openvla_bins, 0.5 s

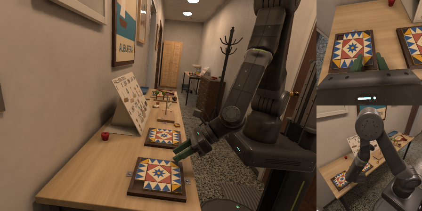R 67 175 583, -79 57 22, 8 -27 96, 39. Camera 389, 9 -95 -29

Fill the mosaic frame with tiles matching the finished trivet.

141 76 192 117 173 147 104
